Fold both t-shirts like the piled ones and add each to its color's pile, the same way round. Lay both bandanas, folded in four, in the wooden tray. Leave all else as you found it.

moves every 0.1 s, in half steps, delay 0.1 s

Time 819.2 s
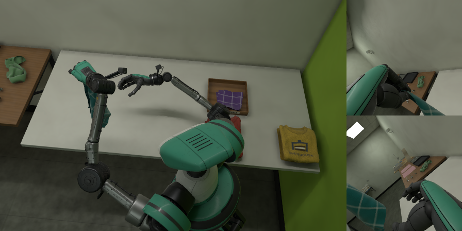C555 R448796489435521427425495566061t515509625i521585625m504584626r487585622l472587609e567822473 L417733455467587538558550435000t515458624i521448626m504454625r488453622l473415610e435761359

hold
hold
hold
hold
hold
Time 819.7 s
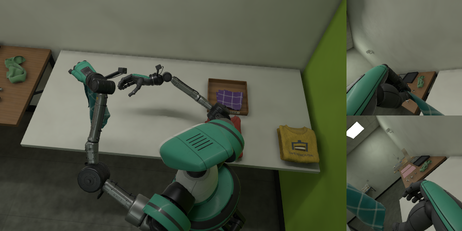C555 R448796489435521427425495566061t515509625i521585625m504584626r487585622l472587609e567822473 L417733455467587538558550435000t515458624i521448626m504454625r488453622l473415610e435761359

hold
hold
hold
hold
hold
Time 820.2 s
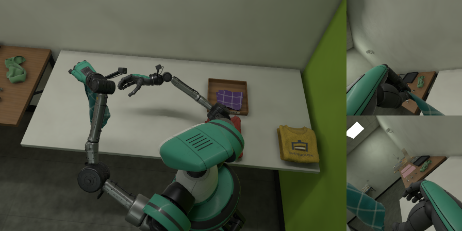C555 R448796489435521427425495566061t515509625i521585625m504584626r487585622l472587609e567822473 L417733455467587538558550435000t515458624i521448626m504454625r488453622l473415610e435761359

hold
hold
hold
hold
hold
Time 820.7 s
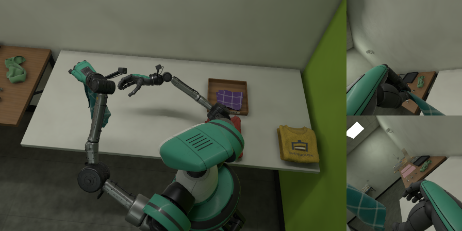C555 R448796489435521427425495566061t515509625i521585625m504584626r487585622l472587609e567822473 L417733455467587538558550435000t515458624i521448626m504454625r488453622l473415610e435761359

hold
L502500500503498505500
L502500500508496509500
L504502499511494514500e489510486
L504502499516494519500
L506502499519492521500
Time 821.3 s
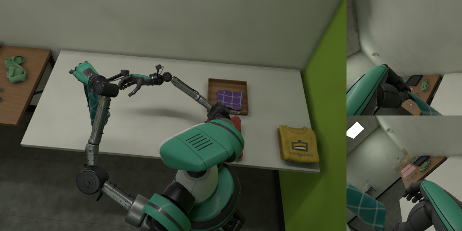C555 R448796489435521427425495566061t515509625i521585625m504584626r487585622l472587609e568822473 L417733456460582541556558440000t515458624i521448626m504454625r488453622l473415610e434763358

L504502499519492521500
L504502501517492521500
L504504501517492521500
L506502501517492521500
L504502499517492521500
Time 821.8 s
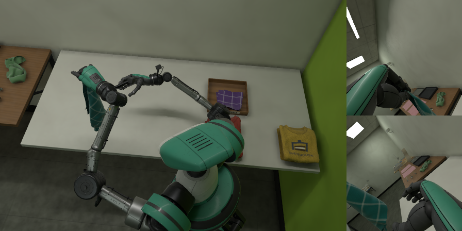C555 R448796489435521427425495566061t515509625i521585625m504584626r487585622l472587609e568822473 L418733456443565550547576454000t515458624i521448626m504455625r488453622l473415610e431768355

L504504499517492521500
L504504501517490521500
L505504503517490521500e497510496
L505502503517492521500
L504502501517492521500
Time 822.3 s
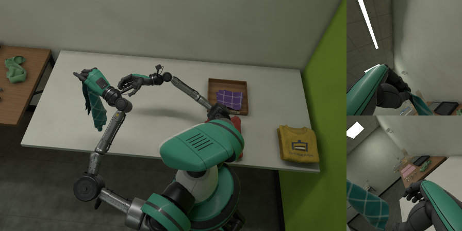C555 R448796489435521427425495566061t515509625i521585625m504584626r487585622l472587609e568822473 L418734456428545553534589470000t515458624i521448626m504455625r488453622l473415610e430772354

L502504500517490521500
L502504502517490521500
L503504504517490521500
L505504503517490521500
L505504503515492521500
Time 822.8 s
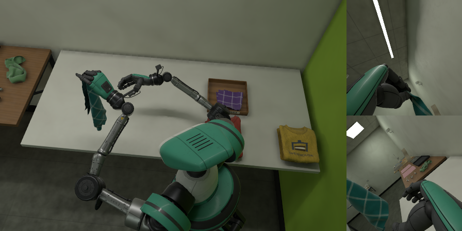C555 R448796489435521427425495566061t515509625i521585625m504584626r487585622l472587609e568822473 L418734457417523552518597486000t515458624i521449626m504455625r488453622l473415610e430776354

L504504501514492519500e501504504
L502504502512492518500
L500502502511494512500
L500500502508496509500
hold
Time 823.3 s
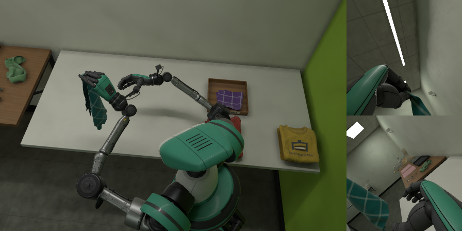C555 R448796489435521427425495566061t515509625i521585625m504584626r487585622l472587609e567822474 L419734457412505548505600497000t515458624i521448626m504454625r488453622l473415610e430778356

hold
hold
hold
hold
hold
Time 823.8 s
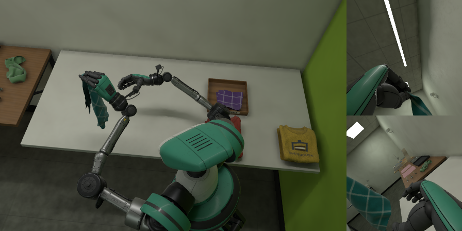C555 R448796489435521427425495566061t515509625i521585625m504584626r487585622l472587609e568822474 L419734457412504547503600498000t515458624i521448626m504454625r488453622l473415610e430778357

hold
hold
hold
hold
hold
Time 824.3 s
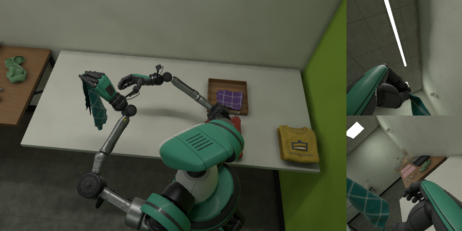C555 R448796489435521427425495566061t515509625i521585625m504584626r487585622l472587609e567822474 L419734457412504547503600498000t515458624i521448626m504454625r488453622l473415610e430778357

hold
hold
hold
hold
hold
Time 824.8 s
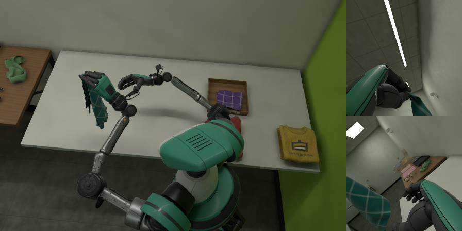C555 R448796489435521427425495566061t515509625i521585625m504584626r487585622l472587609e567822474 L419734457412504547503600498000t515458624i521448626m504454625r488453622l473415610e430778357

hold
L500498500498504498500
L500498498495510495500
L499498496490516490500
L499498496485522489500
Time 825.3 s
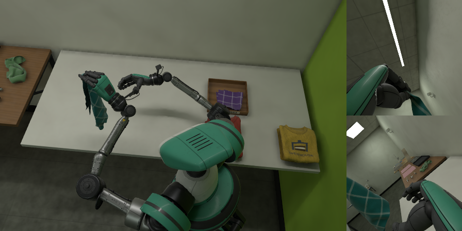C555 R448796489435521427425495566061t515509625i521585625m504584626r487585622l472587609e567822474 L419734457414507551506600495000t515458624i521448626m504454625r488453622l473415610e430778355

L499496496483524489500
L502496498484524491500
L502496498482524492500
L500498498480522494500
L500498498481524496500e490480461
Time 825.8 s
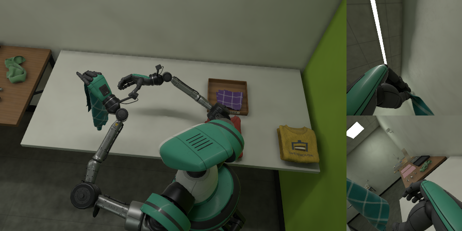C555 R448796489435521427425495566061t515509625i521585625m504584626r487585622l472587609e567822474 L419734457427523565512597479000t515458624i521449626m504454625r488453622l473415610e427777347

L500498498479524498500
L501498496479524498500
L502498498480524500500
L502498498480524502500
L500498498478522505500
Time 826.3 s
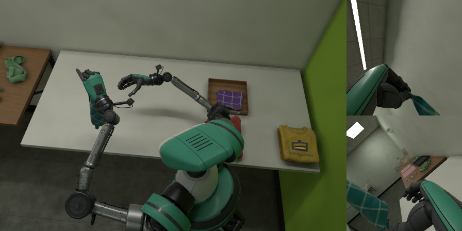C555 R448796489435521427425495566061t515509625i521585625m504584626r487585622l472587609e567822474 L420735458442536573506591460000t515458624i521449626m504454626r488453622l473415610e424772338

L500498498479522506500
L500500500481524508500
L502500498482524510500
L502500498482524512500
L502498498484522512500
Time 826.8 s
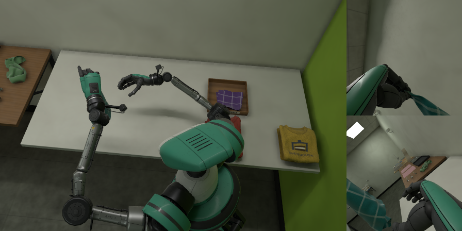C555 R448796489435521427425495566061t515509625i521585625m504584626r487585622l472587609e567822474 L420735457454546576491583445000t515457624i521449626m504453626r488453622l473415610e425766331

L502500500484524512500e513452473
L502502500484524513500
L502500498487524515500
L502500498487522517500e512468491
L500498498489522517500
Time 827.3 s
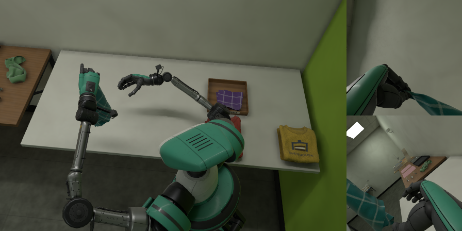C555 R448796489435521427425495566061t515509625i521585625m504584626r487585622l472587609e568822473 L421736457464551578469573439000t514457624i521449626m504453626r488453622l473415610e428754325

L502502500489522517500
L502502500492524518500
L504502497492524520500
L504502497494524520500
L504502497494524520500
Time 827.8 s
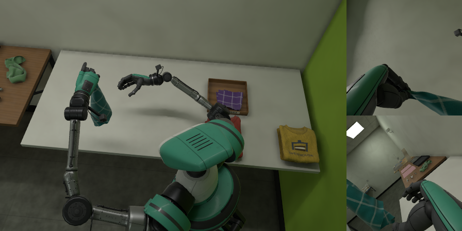C555 R448796489435521427425495566061t515509625i521585625m504584626r487585622l472587609e568822473 L421736457471552580447561441000t514457624i521449626m504453626r488453622l473415610e426760329

L502502498496524521500
L502502498498524521500
L502502498500524520500
L504502497500524520500
L502502498500522520500
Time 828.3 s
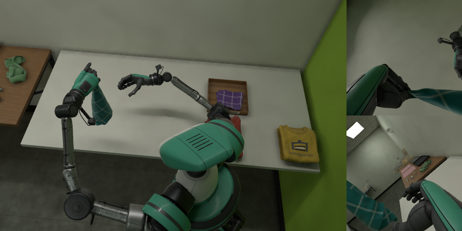C555 R448796489435521427425495566061t515509625i521585625m504584626r487585622l472587609e568822473 L422736457480549585426549454000t514457624i521449626m504453626r488453622l473415610e425766336

L502502498500522520500
L502504500502524520500
L502504500504524520500
L502502498504524518500
L502502498504520518500e508492517
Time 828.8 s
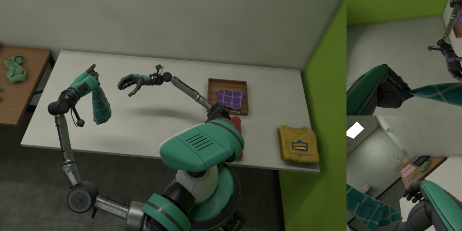C555 R448796489435521427425495566061t515509625i521585625m504584626r487585622l472587609e568822473 L423737456490544589411535472000t514457624i521449626m504453626r488453622l473415610e426768343

L502502498505518515500
L504502497504514511500
L502502498502510508500
L500500500501506504500
hold
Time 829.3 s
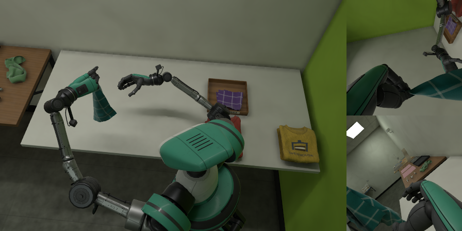C555 R448796489435521427425495566061t515509625i521585625m504584626r487585622l472587609e568822473 L424738456497541591405526485000t514456624i521449626m504453626r488453622l473415610e428767347

hold
hold
hold
hold
hold
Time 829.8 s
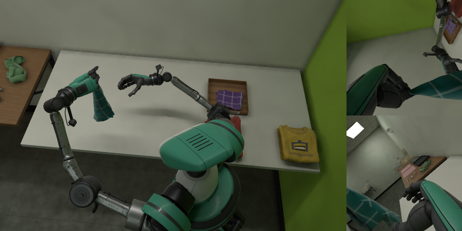C555 R448796489435521427425495566061t515509625i521585625m504584626r487585622l472587609e568822473 L424737456497541591405526486000t514456624i521449626m504453626r488453622l473415610e428767348

hold
hold
hold
hold
hold
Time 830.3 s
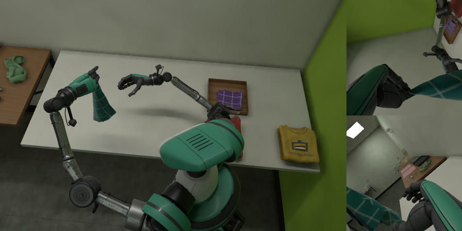C555 R448796489435521427425495566061t515509625i521585625m504584626r487585622l472587609e567822473 L424737456497541591405526486000t514456624i521449626m504453626r488453622l473415610e428767348

hold
hold
hold
hold
R498496492500500498500t500504500i500494501m500495500r500495500l500495500
R496494482499500494500
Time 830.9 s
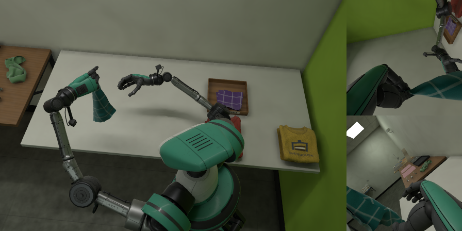C555 R448796489435521427425495566061t515509625i521585625m504584626r487585622l472587609e567822473 L424737456497541591405526486000t514456624i521449626m504453626r488453622l473415610e428767348

R494492471498500492500t500504500i500495500m500495500r500495500l500495500
R490492463498500490500t500504500i500495500m500495500r500495500l500496500
R489490457498500488500t500504500
R489490457495500487500t500504500r500497500
R489490459495500487500t500502500i500498500
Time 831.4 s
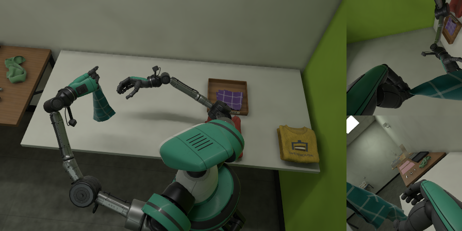C555 R446795482436524427425501566046t515515625i521576626m504576626r487577622l472579609e568819475 L424737456497541591405526486000t514456624i521449626m504453626r488453622l473415610e428767348

R489490459498500488500t500508499i500496499m500498499
R489490457498500488500t500502500i501500500m500500499
R489490459498498488500i500502500
R490490463498498488500m500501500
R493492467498500490500i500501500m500500501
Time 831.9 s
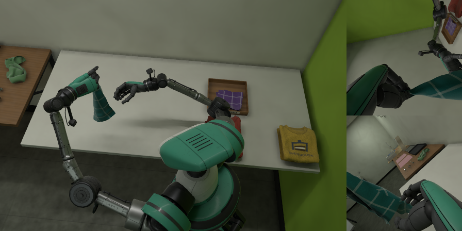C555 R444793471439528426425512566040t515520625i521574626m504575625r487576622l472578609e566815478 L424737456497541591405526486000t514457624i521449626m504453626r488453622l473415610e428767348

R495494475496500493500t500499500
R496496482
R498496490500500498500
hold
hold
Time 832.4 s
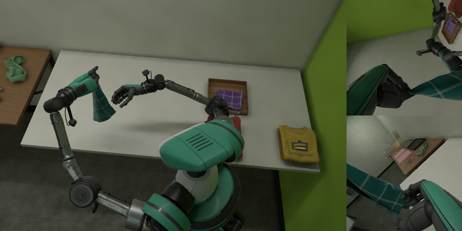C555 R442792466441530425426517565042t515518625i521575626m504575626r487576622l472578609e564814478 L424737456497541591405526486000t514457624i521449626m504453626r488453622l473415610e428767348

hold
R499502496t500506500i500494500m500494500r500495500l500495500
R498502490
R496504482i500494500m500494500r500495500l500495500
R495504478t500504499m500498499r500496500l500496500
R495506477t501512498i500494499m500497499
